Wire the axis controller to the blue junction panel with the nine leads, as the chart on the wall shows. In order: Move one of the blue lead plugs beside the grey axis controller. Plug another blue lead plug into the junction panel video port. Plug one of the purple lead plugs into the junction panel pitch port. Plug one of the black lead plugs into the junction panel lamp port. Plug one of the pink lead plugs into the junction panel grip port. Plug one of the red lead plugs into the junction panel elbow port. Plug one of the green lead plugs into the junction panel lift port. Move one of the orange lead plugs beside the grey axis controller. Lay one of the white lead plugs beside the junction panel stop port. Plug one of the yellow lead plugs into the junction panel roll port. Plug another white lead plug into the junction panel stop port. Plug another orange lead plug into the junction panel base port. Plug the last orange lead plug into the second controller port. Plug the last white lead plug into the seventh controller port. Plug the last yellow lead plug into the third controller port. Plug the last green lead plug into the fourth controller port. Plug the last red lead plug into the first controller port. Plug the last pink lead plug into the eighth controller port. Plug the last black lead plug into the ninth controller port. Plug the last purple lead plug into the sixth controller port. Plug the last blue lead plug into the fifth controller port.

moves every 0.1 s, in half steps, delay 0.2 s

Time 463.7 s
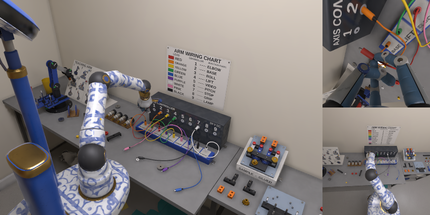C532 R478722599498589546440535428015t500529602i509498642m493498642e434631513

R520534533503502501500
R511518519
R503506505502498499500
hold
hold
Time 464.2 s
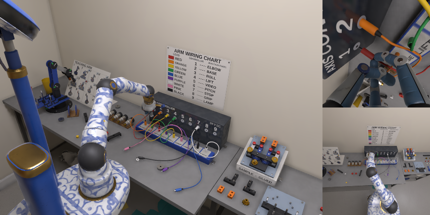C532 R482730605498588547437535431014t500529603i509498642m493498642e439640518

hold
R504498509497500502500
R508496516492498506500
R509498513
R508498509
R509494510
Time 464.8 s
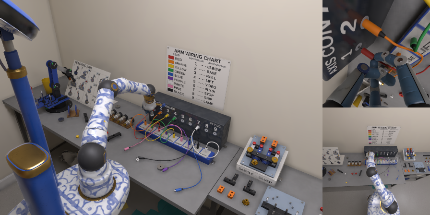C532 R483730607496590544437532429015t500529602i509498642m493498642e441643519

R511496512
R509496510i484495490
Rt500499499i484493489m515493489
hold
hold
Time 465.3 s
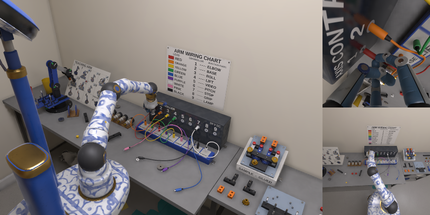C532 R484729609495590543437531429013t500529603i508502643m494502643e443645520

R501500502
R499500498
R499500498
hold
hold
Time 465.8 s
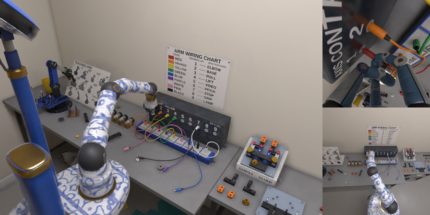C532 R484729608495590543437531429012t500528602i508499642m494499642e442645520

Rt500501501i503502500m496503501
Ri510506500m488507502
Rt500500499i509505499
Ri509506501m488507503
Ri501504504m498503503
Ri497502504m503501502
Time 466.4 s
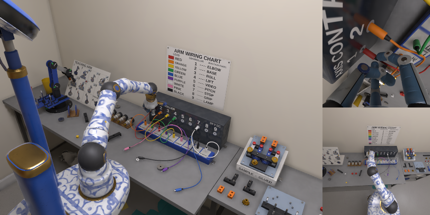C532 R484729609496590544437531429023t500528602i515503642m486504643e442645520

Ri496501503m505500501
Rt500500501
hold
Rm501500500
Rt500500501
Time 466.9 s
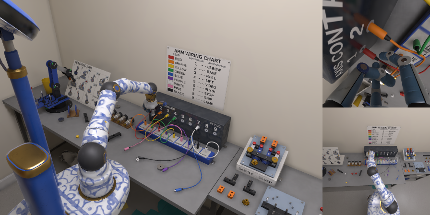C532 R484729609496590544437531429024t500528602i514507646m486507646e442644520

hold
hold
R504502502
R508504504
R506504506
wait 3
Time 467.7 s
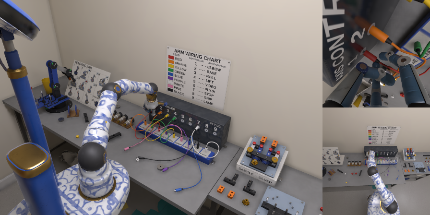C532 R485730610496590543437531429024t500528603i514507646m486507646e443646520

hold
Ri491496499m510495498
Ri484492492m516491492
Rm515492492
Ri481490487m518490487
Ri481492487m519491488
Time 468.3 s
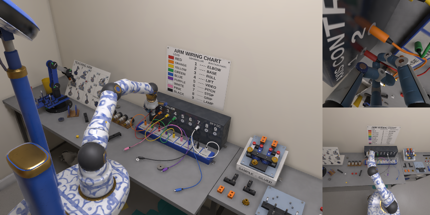C532 R485730609495590544437531429017t500528603i510504645m491504645e443646520

Ri480493487
Ri481495488
R504500502t500500498m518494488
hold
hold
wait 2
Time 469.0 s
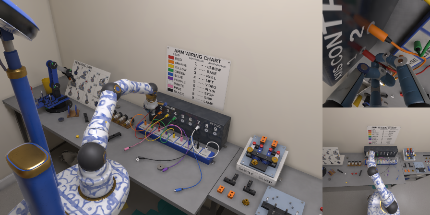C532 R485730609495590544437531429015t500528601i508502644m491502644e443646520

R506500506
R509502510
R512502514
R513500515
R516500516
R514502514
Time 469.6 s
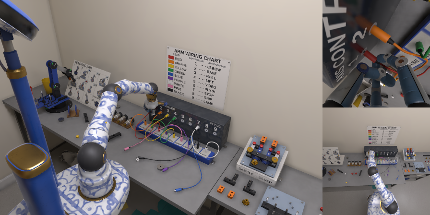C532 R485730611495590543437531429016t500528601i508506644m490505645e445648521

hold
hold
R504500502
R499500496
R497500492
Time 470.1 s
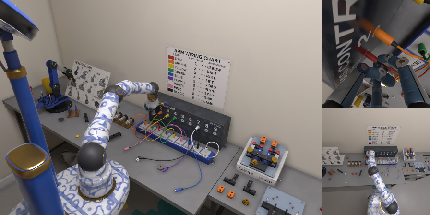C532 R486730611495590543437531429017t500528601i508507644m491506645e445649521

R497500492
hold
hold
hold
hold
